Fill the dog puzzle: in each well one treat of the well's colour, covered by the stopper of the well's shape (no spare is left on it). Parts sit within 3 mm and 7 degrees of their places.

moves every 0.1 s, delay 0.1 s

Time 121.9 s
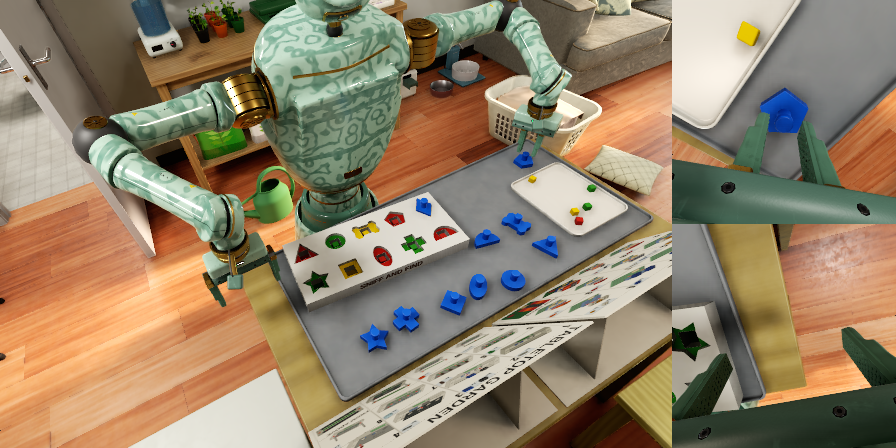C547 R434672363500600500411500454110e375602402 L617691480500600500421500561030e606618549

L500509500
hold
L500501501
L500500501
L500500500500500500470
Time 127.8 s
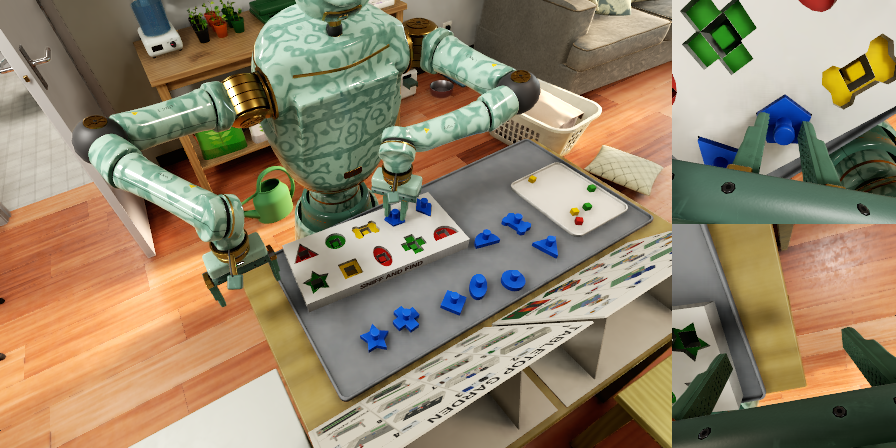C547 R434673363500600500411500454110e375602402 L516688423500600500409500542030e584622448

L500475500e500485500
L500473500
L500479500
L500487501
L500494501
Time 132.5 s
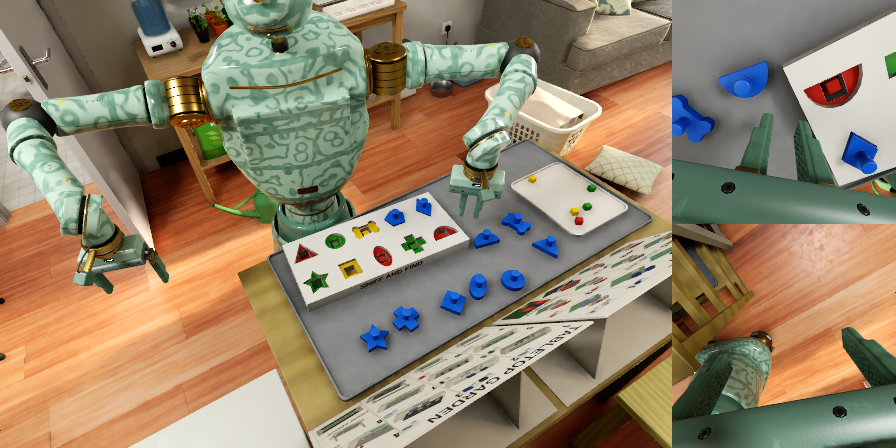C547 R370673370500600500401500484110e327602426 L563682415499600500404499528022e593618481

L552503508500491499500
L553503507500492499500
L553504507500492499500
L552504507500491499500
L553504507500491499500
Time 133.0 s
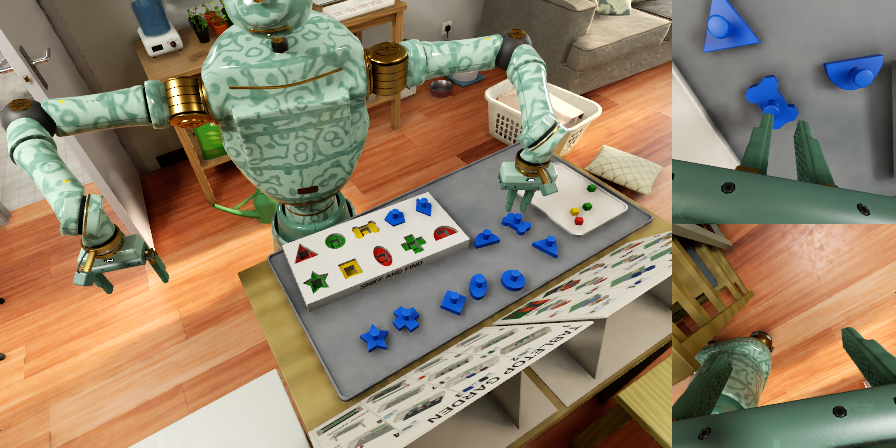C547 R370673370500600500401500484110e327602426 L592685420499600500401499512022e592618491

L553504507500492499500
L551504507500492499500
L549505507500492499500
L541505505500493499500
L532504504500495499500
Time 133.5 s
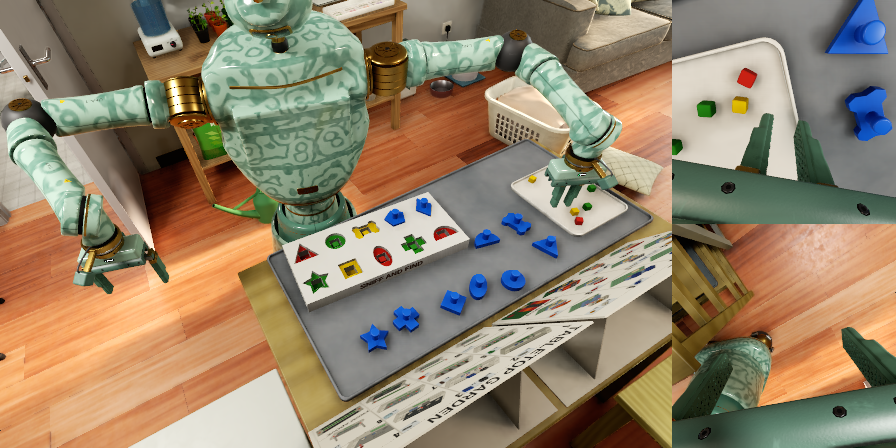C547 R371673370500600500401500483110e327602426 L623688424499600500400499494022e593618488

L520505502499497499500
L509507500499498499500
hold
hold
hold
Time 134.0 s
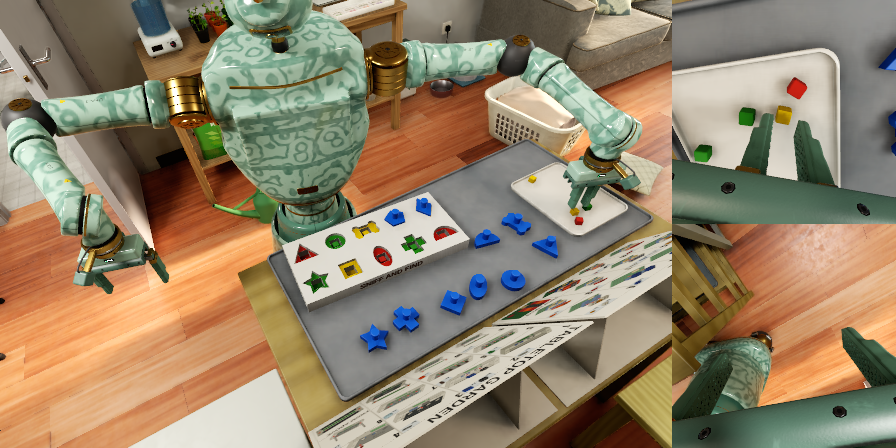C547 R371673370500600500401500484110e327602426 L631690425500600500401500490022e593619485

L500500500
L500501500500499500500
L500504500
L500507500
L500508500
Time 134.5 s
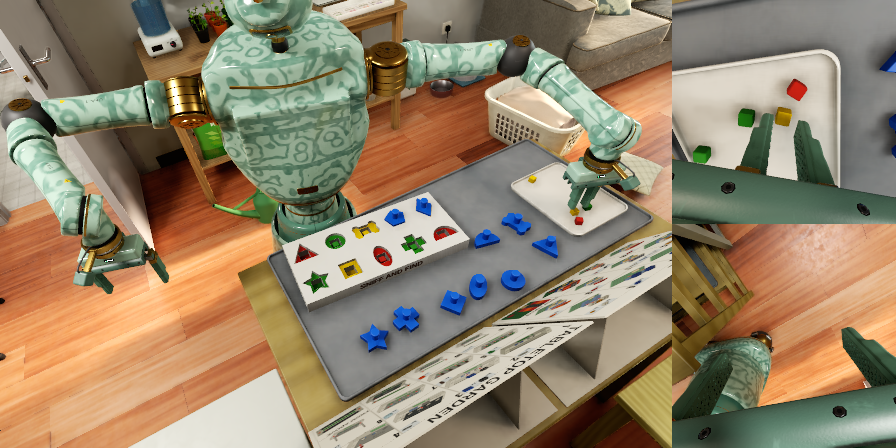C547 R370673370500600500401500483110e327602426 L631692425500600500401500489022e593619484

L500507501
L500506501
L500504500
L500502500
hold
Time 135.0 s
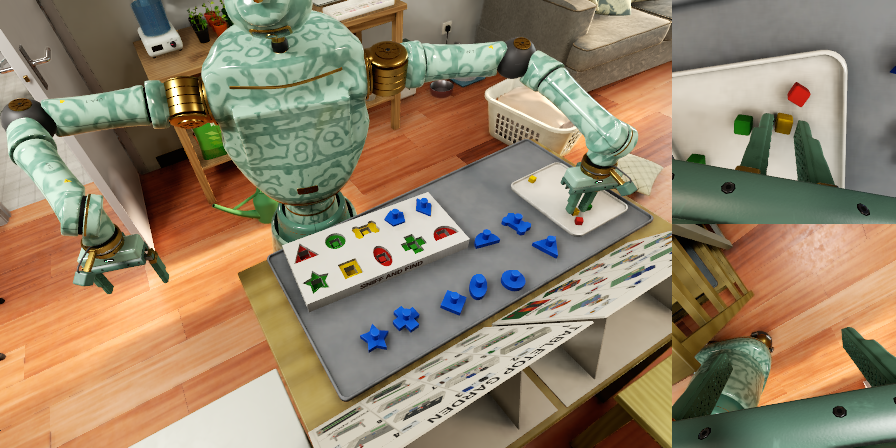C547 R370673370500600500401500483110e327602426 L631695425500600500401500489022e593620484

hold
L500499501501500500497
L500499500501500500496
hold
L500500500500500500497
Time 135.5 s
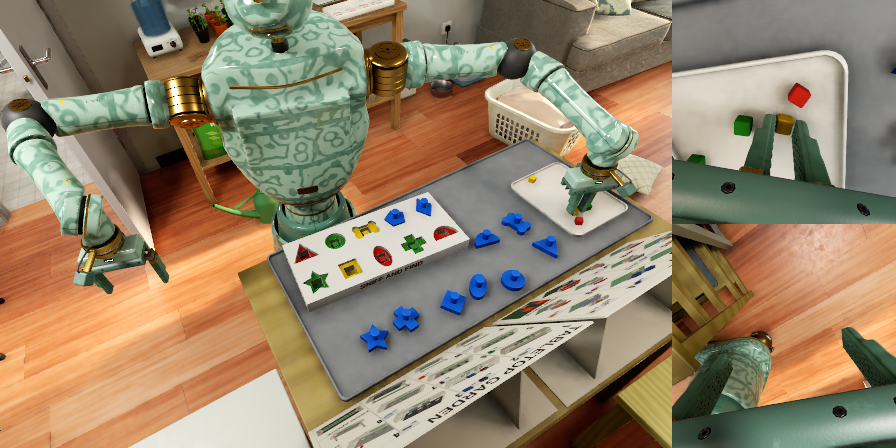C547 R370673370500600500401500484110e327602426 L631695425500600501401500489018e593620483

hold
L500500501500500500497
hold
hold
L500500500500500500496
L500500500500500500509
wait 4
L499490500
L497480500
L484476496499499500500
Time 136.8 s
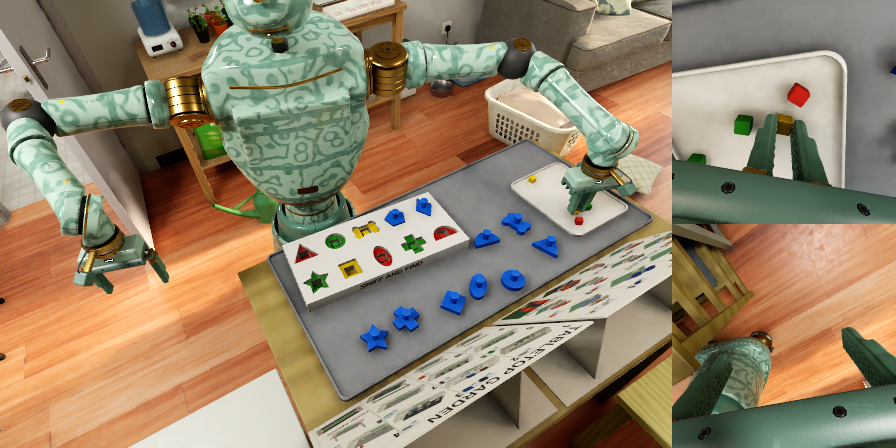C547 R371673370500600500401500483110e327602426 L631692425500600501401500489015e593619485

L469477492
L457484489500498500500
L450492486500497501500
L447498486500497501500
L447499486500497501500
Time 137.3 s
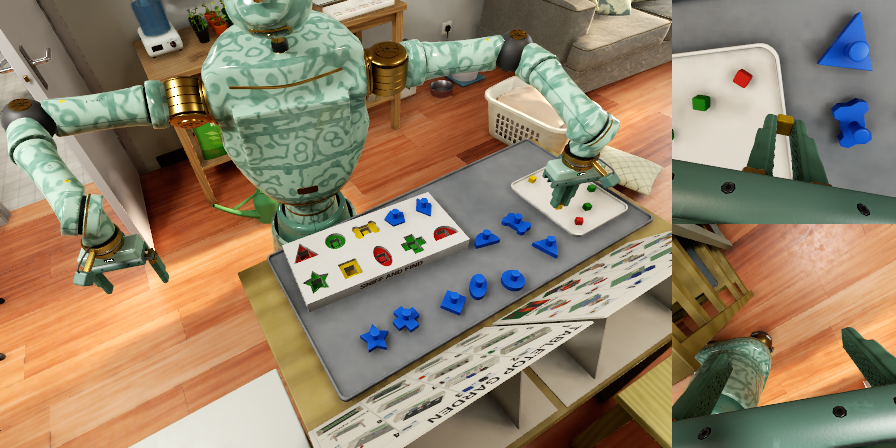C547 R370673370500600500401500484110e327602426 L613684420501600500401501486015e593617489

L447500486500497501500
L447500486500497501500
L446500486500497501500
L446500486500497501500
L447500486500498501500
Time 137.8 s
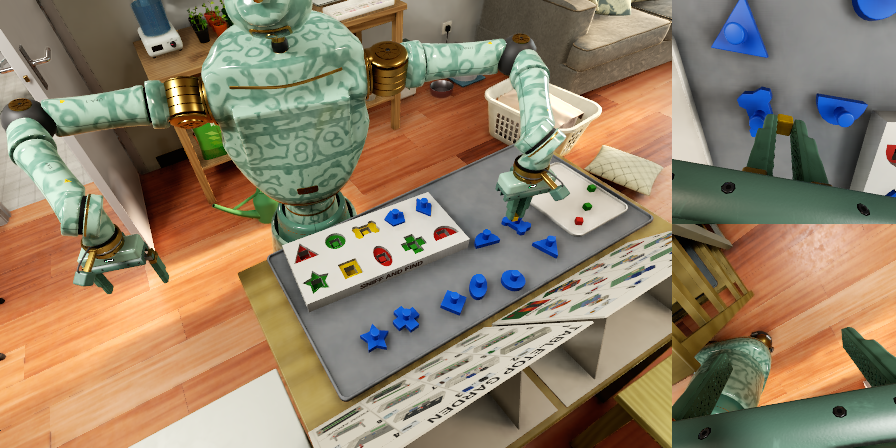C547 R371673370500600500401500483110e327602426 L584684412501600500402501480015e593618484

L447500486500498501500e499503468
L448500486500497501500e497501464
L447499486500497501500
L448500487500497501500
L449500487500497501500
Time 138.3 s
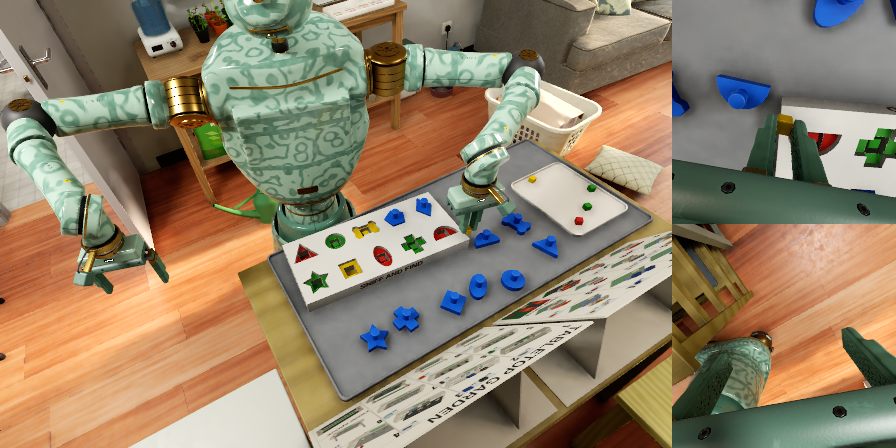C547 R370673370500600500401500483110e327602426 L551684403500600500403500474015e591621461

L449500486500497500500
L448499486500497500500
L447499486499497501500
L448500487499497501500
L449500486500497501500
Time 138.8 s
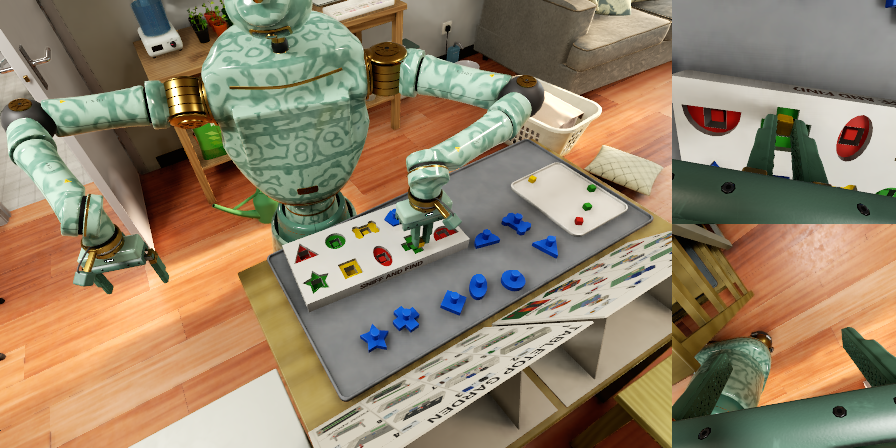C547 R370673370500600500401500484110e327602426 L522684396501600500405500469015e579622435

L449499486500497501500
L449499487500497500500
L452500487499497500500
L458500488499498501500
L467500491
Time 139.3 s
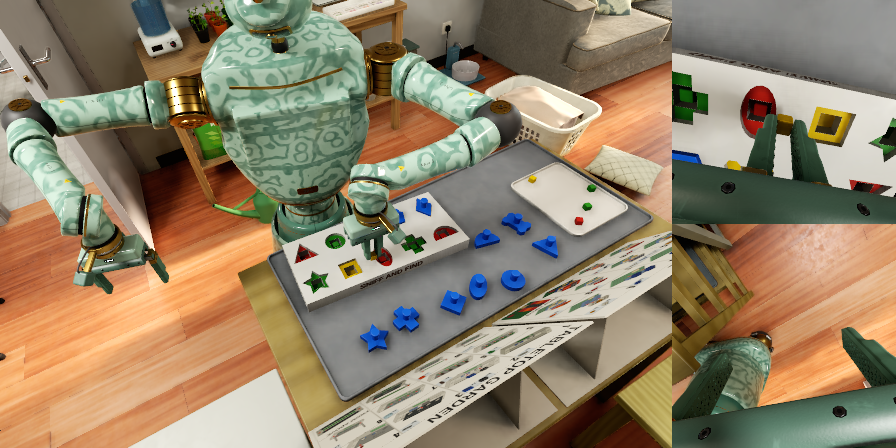C547 R370673370500600500401500484110e327602426 L497684389501600500407501464015e563621417

L478500495500499501500
L488500497
hold
L499500500499500500500
hold
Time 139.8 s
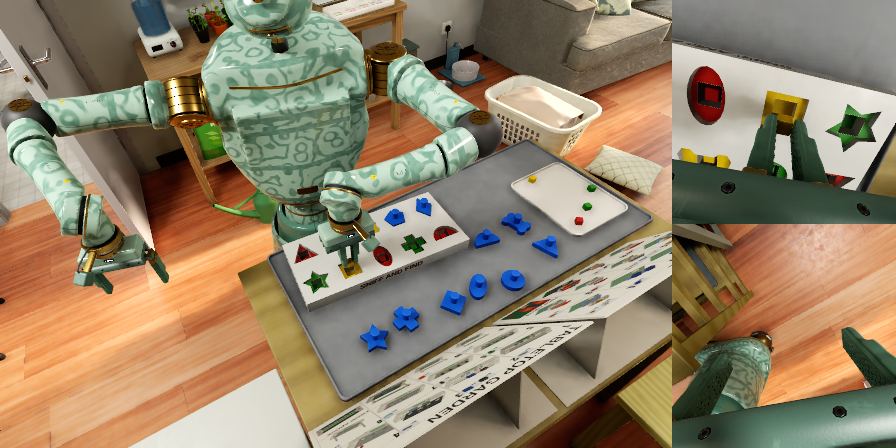C547 R370673370500600500401500483110e327602426 L486684386500600500407500462015e553621411

hold
L501503500
L502507499
L501509500
L500510500
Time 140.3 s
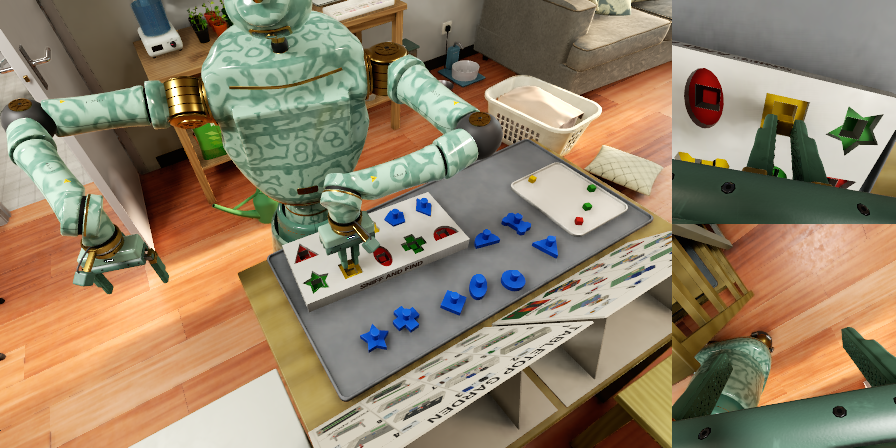C547 R370673370500600500401500484110e327602426 L486686386500600499407500462015e553622411

L500510500
L500508501
L500506500
L500505500
L500503501
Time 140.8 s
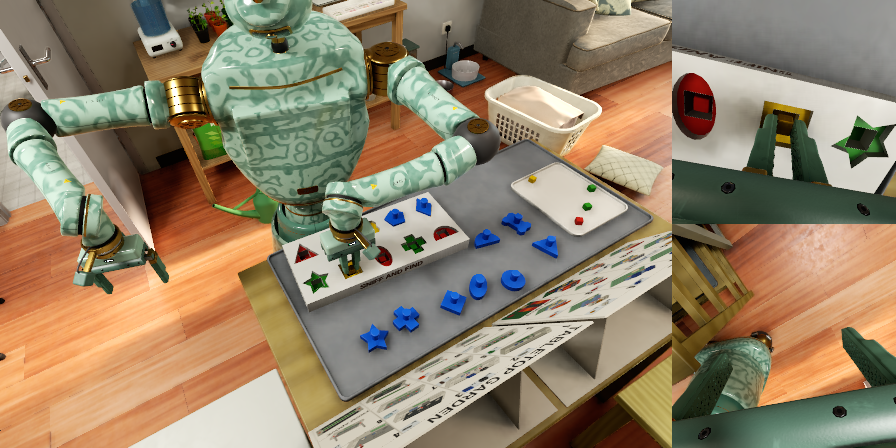C547 R370673370500600500401500484110e327602426 L486691385500600499407500462015e553625411

L500501501
hold
L500500500500499500510
L500500500500499500503
hold
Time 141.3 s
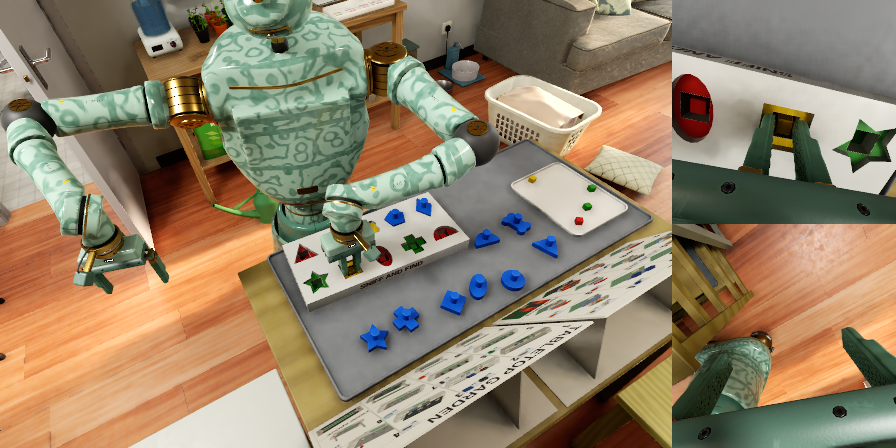C547 R370673370500600500401500484110e327602426 L486692385500600499408500461025e553626412

hold
hold
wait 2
L502490501
L506482502
L521484506500501500500
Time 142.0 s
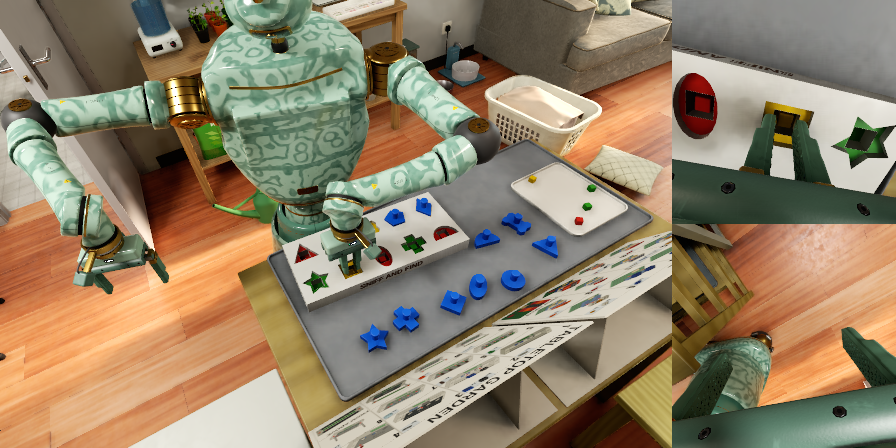C547 R370673370500600500401500483110e327602426 L487688386500600499408500461018e554623412

L537488511
L546493514501501500500e538499529
L550496514501502500504
L550498514500502500500
L551499515500502499500
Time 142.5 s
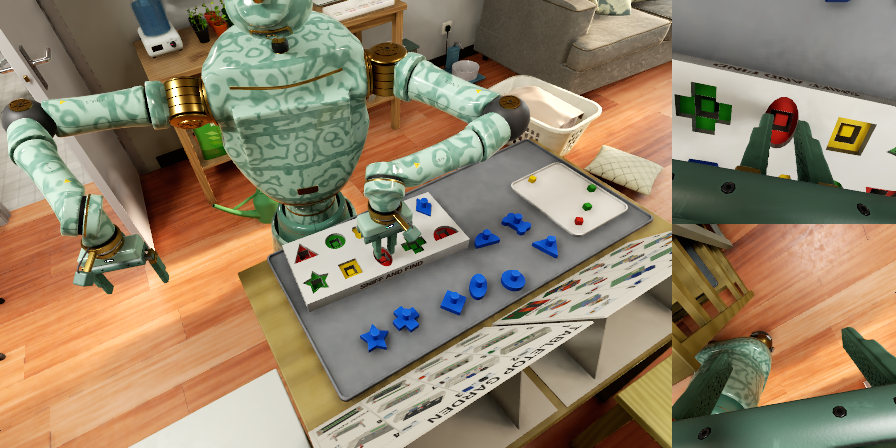C547 R370673370500600500401500483110e327602426 L509685392500600499407499464022e571622424

L551500515501502499500
L551500515501502500500
L551500515500502500500
L551500515500502499500
L551500514500502499500
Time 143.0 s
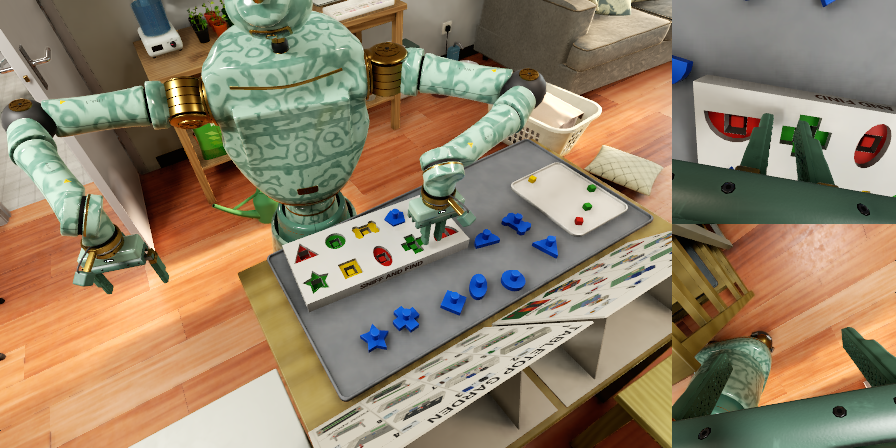C547 R371673370500600500401500483110e327602426 L541685400500600500405499468022e589621454

L550500514500502499500
L551499514501502499500
L551499514501502499500
L550500515500502500500
L551500515500502500500
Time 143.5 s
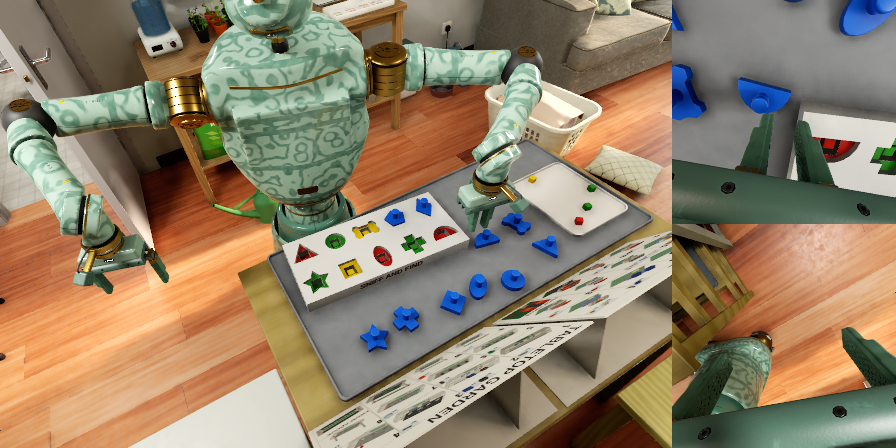C547 R370673370500600500401500484110e327602426 L566685407500600500404500472022e593620472

L551500514500502499500
L550500514500503499500
L551499514
L551499514500502499500
L551500515500502499500
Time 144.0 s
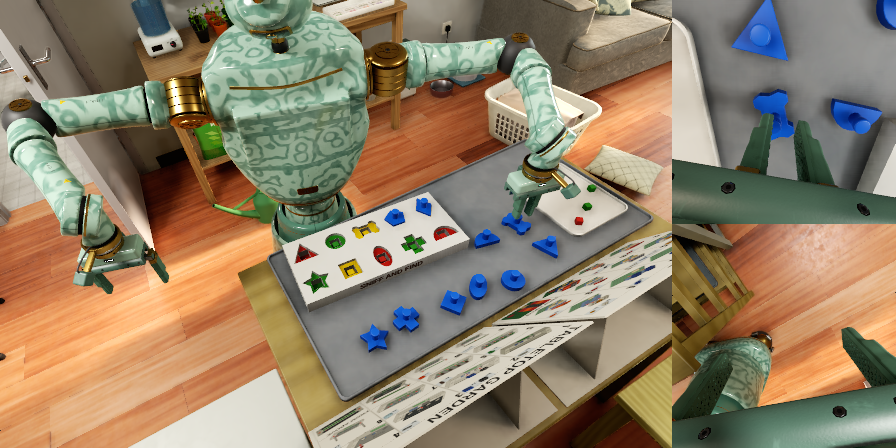C547 R370673370500600500401500484110e327602426 L595684415499600500403499476022e593618486

L550500514500502499500
L551500514500502499500
L550501514500502499500
L550502514500503499500
L547504512
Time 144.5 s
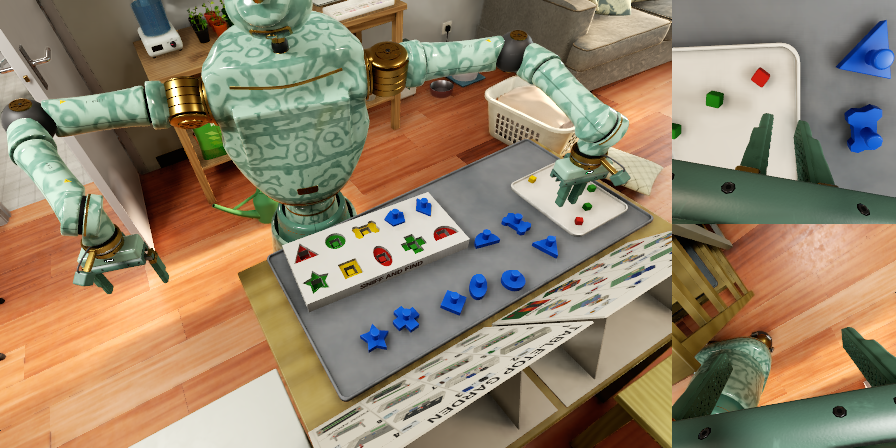C547 R370673370500600500401500483110e327602426 L623685423499600500402499480022e593618488

L539506510501502499500
L530508508
L517509504
L507509501
hold
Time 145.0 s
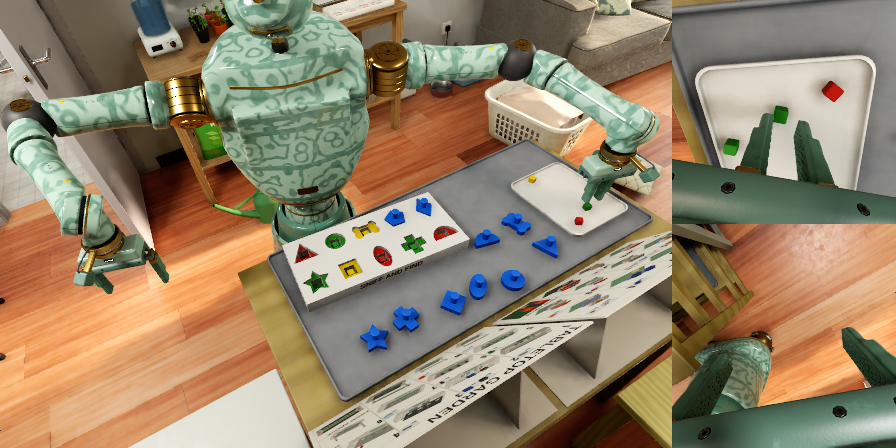C547 R371673370500600500401500483110e327602426 L640689428500600501402500482022e593620482

hold
L499500500
hold
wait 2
L499500499
hold
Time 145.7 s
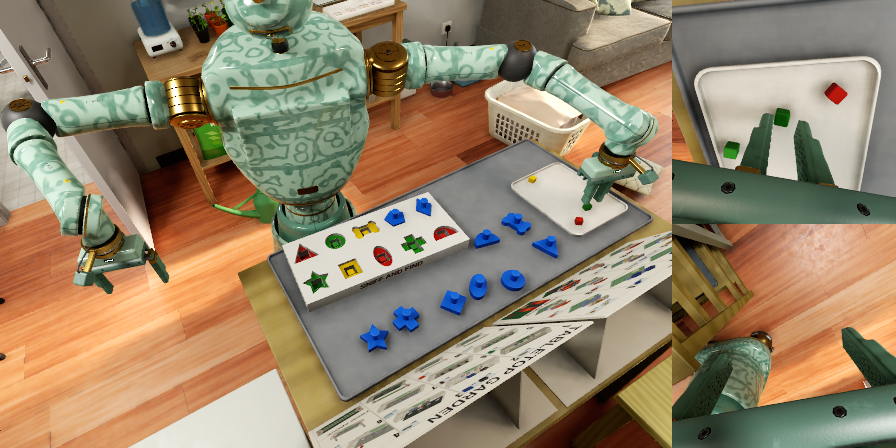C547 R370673370500600500401500483110e327602426 L640690428500600501402500482022e593620481

hold
L500499500
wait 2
L500504503499500500500
L501508505
L501508504
L501508501
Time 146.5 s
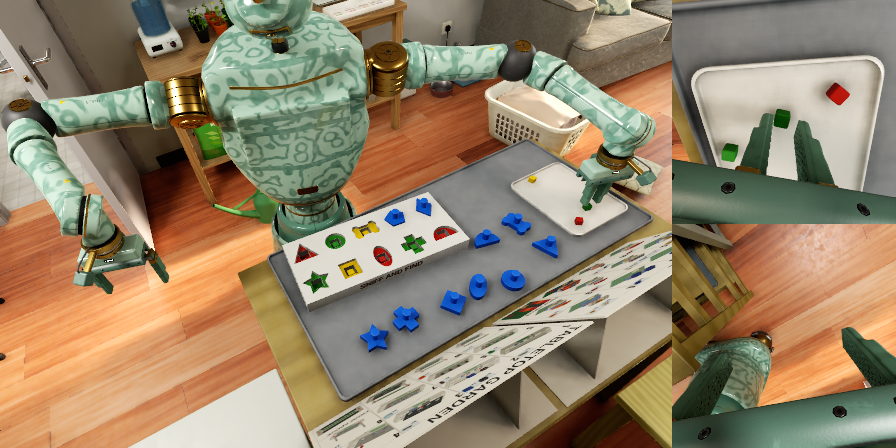C547 R371673370500600500401500483110e327602426 L640692429500600500402500482022e593620482

L500506500
L500504500
L500502500
hold
hold
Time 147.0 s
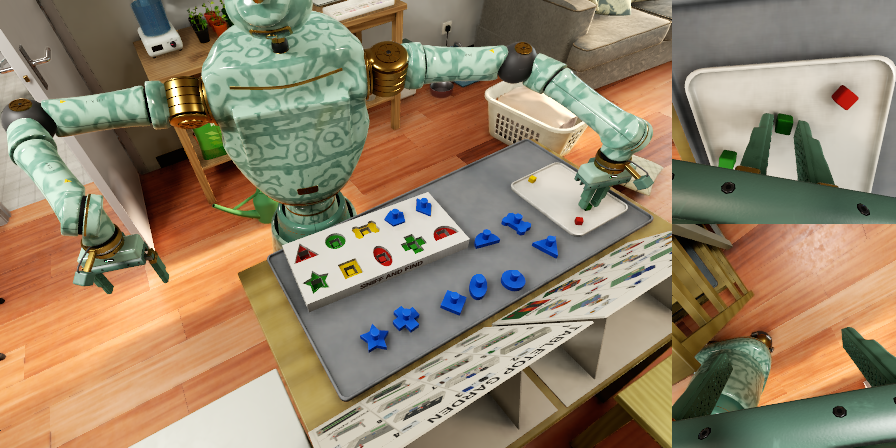C547 R371673370500600500401500483110e327602426 L640695428500600500402500482022e593621481

L500500501500500500497
L500500501499500500496
hold
L499499500500500500497
hold
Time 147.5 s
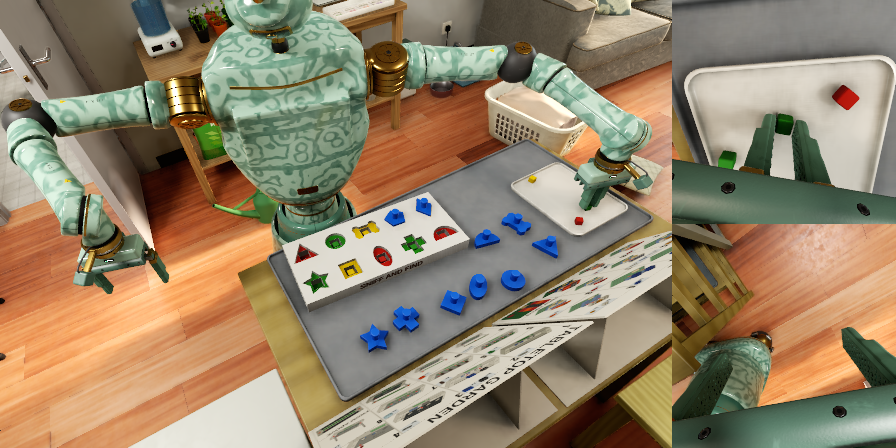C547 R371673370500600500401500483110e327602426 L640695429500600499402500482015e593621481

L500499500500500500497
hold
hold
L500500500500500500496
L500500500500500500509
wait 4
L499490501
L496480500
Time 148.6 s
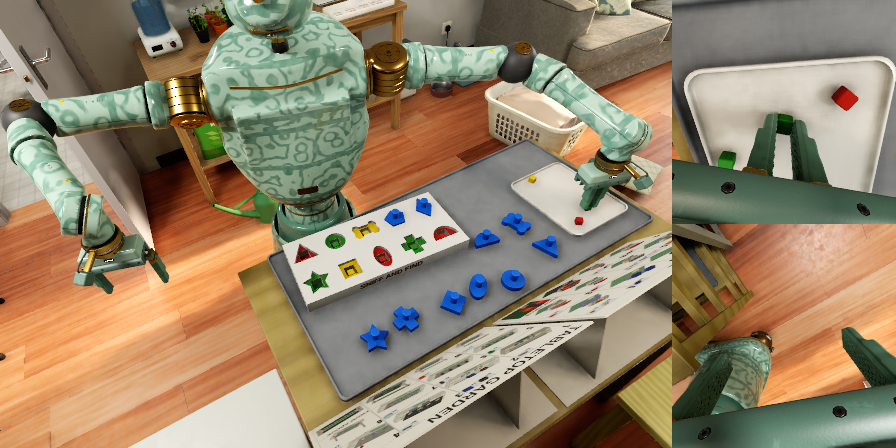C547 R370673370500600500401500483110e327602426 L640695428500600499402500482015e593621481

L483478495
L468480490500499501500
L457485487
L451491486500499501500
L449495486500498501500
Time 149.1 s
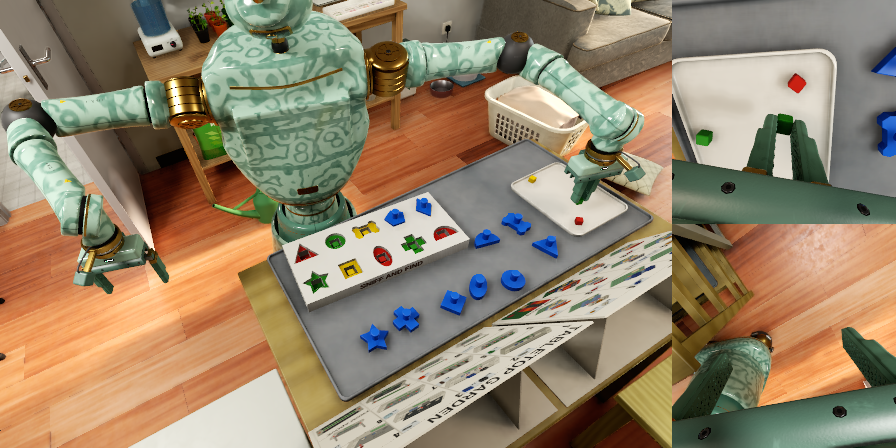C547 R370673370500600500401500484110e327602426 L628685425500600499402500481015e593618488

L448497486500498501500
L449499486500498501500
L448500485
L448500485500498501500
L449500485
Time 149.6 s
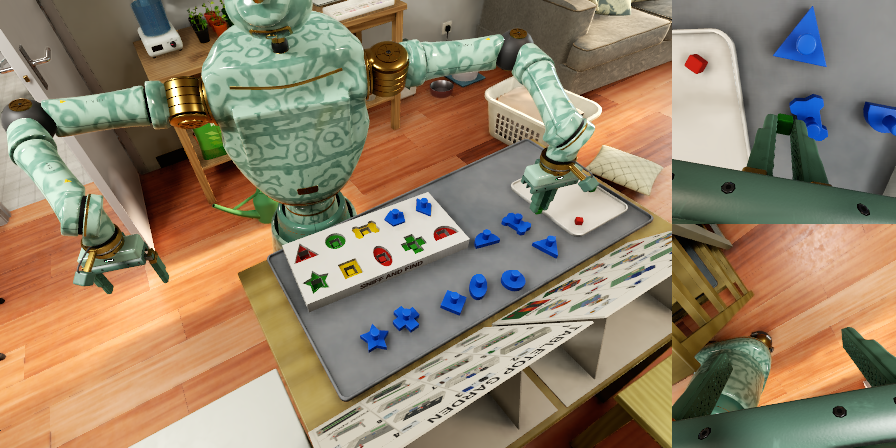C547 R370673370500600500401500484110e327602426 L600684417501600499402500478015e593617489

L449500485500498501500
L448500485
L449500486500499501500
L450499486500498501500e499505470
L450499486500498501500
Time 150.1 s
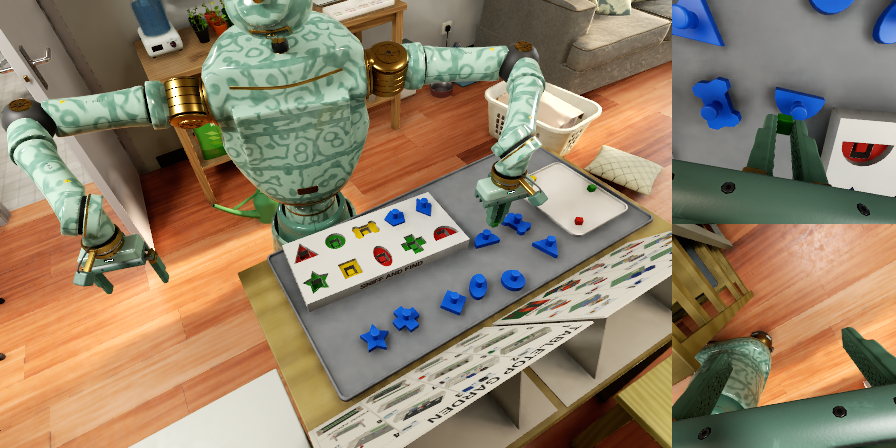C547 R370673370500600500401500484110e327602426 L571684409500600500403500475015e593621478

L450499485500498501500
L449500486
L450499486500499501500
L450499486500498500500
L450500485500498500500
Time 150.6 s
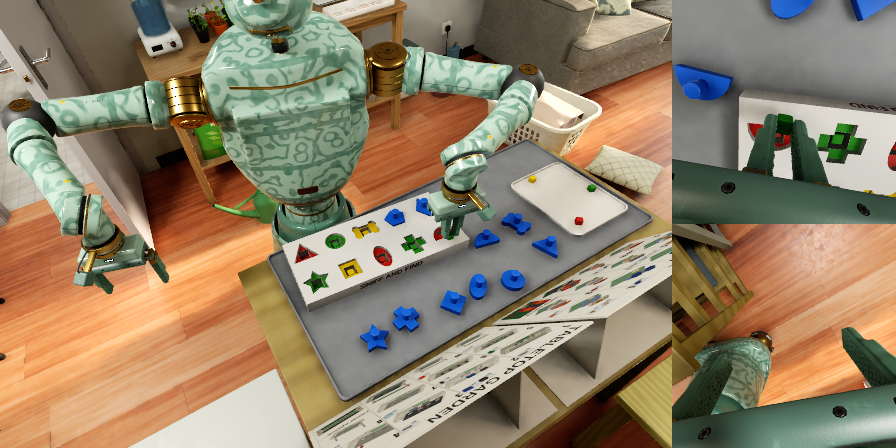C547 R371673370500600500401500483110e327602426 L540683400500600500404500471015e588625451

L450500485500498501500
L450499486500498501500
L450499486
L451499485499498500500
L450499486
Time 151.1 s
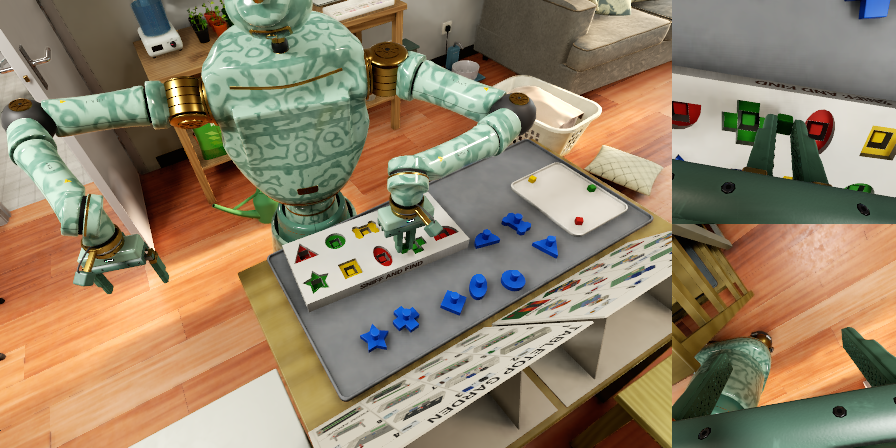C547 R370673370500600500401500483110e327602426 L515683392500600500405500468015e576626431

L449499486500498501500
L450500486500498501500
L451500485
L451499485499499501500
L453499486499498501500
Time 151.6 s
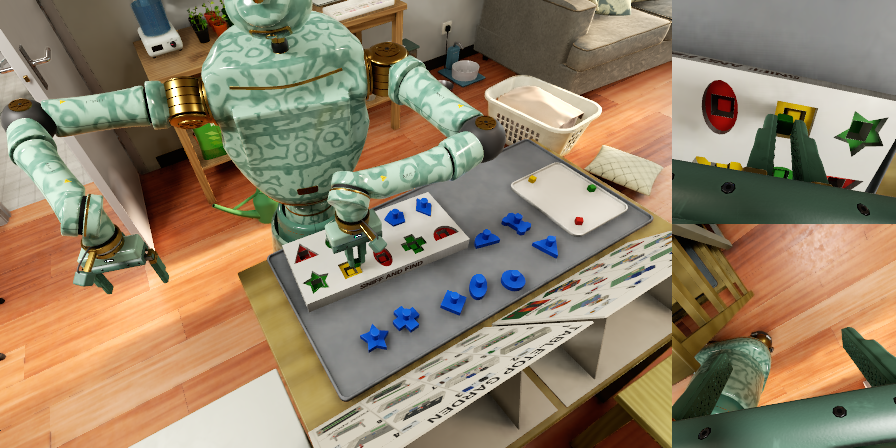C547 R370673370500600500401500483110e327602426 L484683383500600500406500465015e549625409

L460500488
L469501491500499501500
L481502494
L490502497
L496501499499500500500
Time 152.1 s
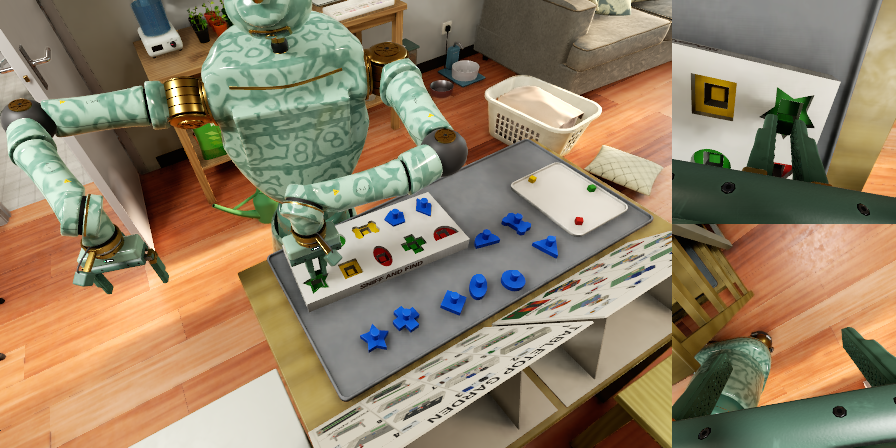C547 R370673370500600500401500483110e327602426 L467684378500600501407500463015e534625404

hold
hold
L501500500
hold
hold
L501500501e501504501
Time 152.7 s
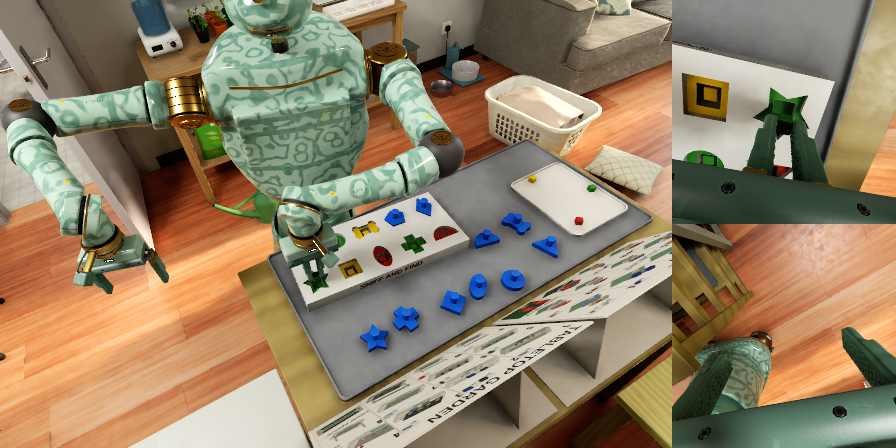C547 R370673370500600500401500484110e327602426 L466685378500600500407500463015e534625404

hold
hold
hold
L500503499500499500500
L501507499
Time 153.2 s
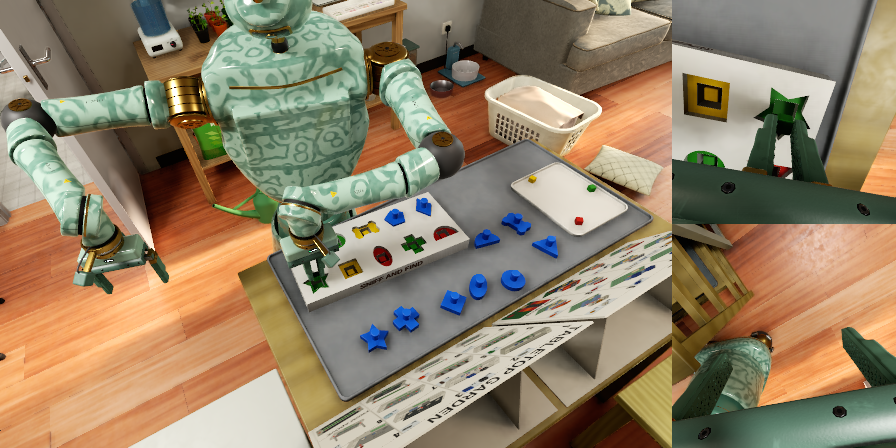C547 R370673370500600500401500484110e327602426 L466685378500600500407500463015e534627404

L501509500
L500509500499500500500
L499507500
L500504501
L500502501
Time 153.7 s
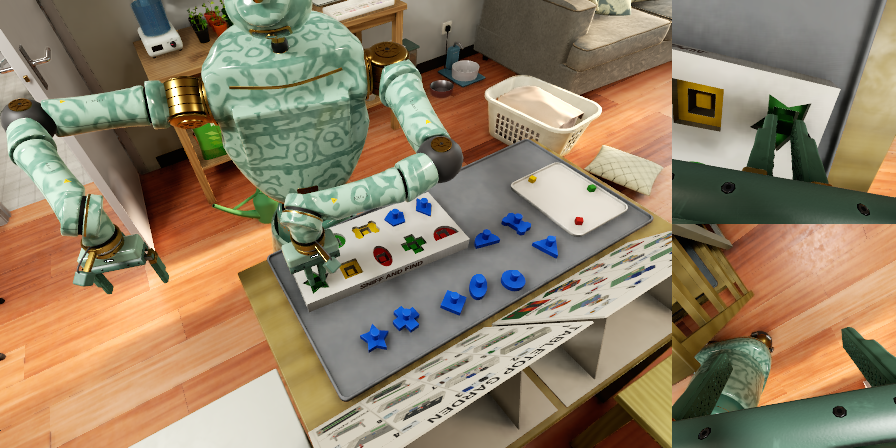C547 R370673370500600500401500483110e327602426 L466689378500600499408500462015e534630404

hold
L500500500
L500500500500500500510
L500500501500500500503
L500499501500500500497
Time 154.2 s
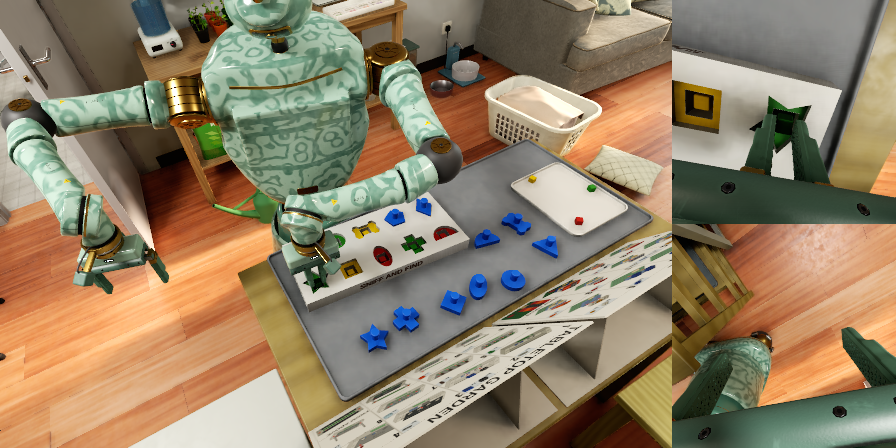C547 R370673370500600500401500484110e327602426 L467690378500600499408500462025e534630405

hold
hold
L500500500500500500497
hold
hold
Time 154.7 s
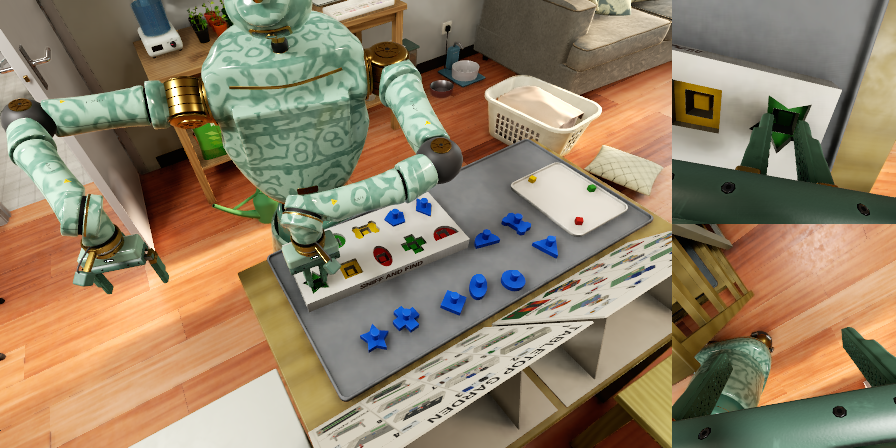C547 R370673370500600500401500483110e327602426 L467690378500600499408500462019e534630405

hold
hold
L500499501
hold
L500499501
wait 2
L503492501
L509485503
L523487507500501500500
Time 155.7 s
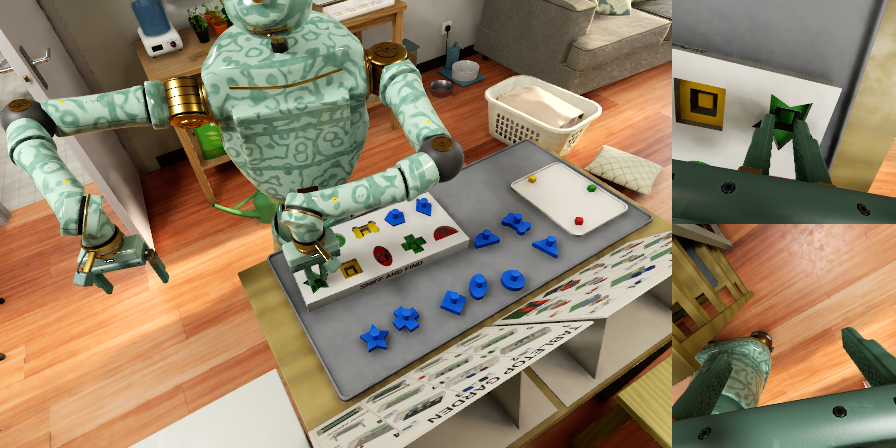C547 R370673370500600500401500483110e327602426 L468687378500600499408499462019e536627405

L538494510500502500500
L546497512500503500500
L549498513501505499503e544502522
L550499513501506499500e543504526
L550500513500505500500
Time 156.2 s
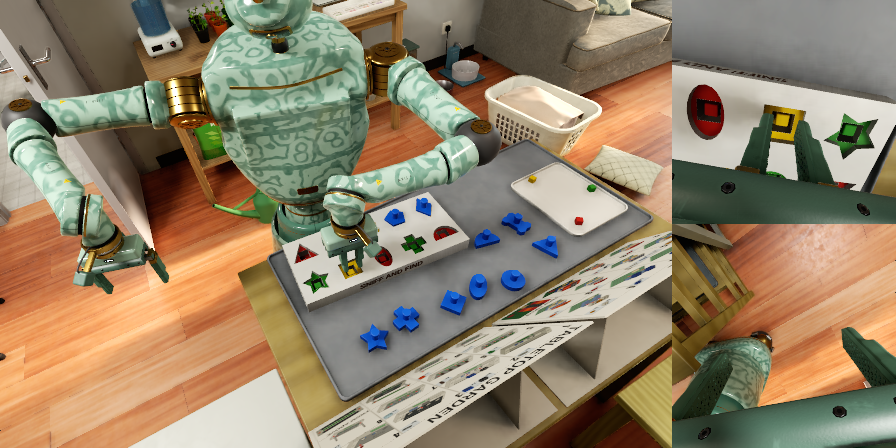C547 R370673370500600500401500483110e327602426 L490685383500600499405500468022e554627412

L551500513500505500500
L551500513501506499500
L550500513501506499500
L550500513500506499500
L549500513500506499500
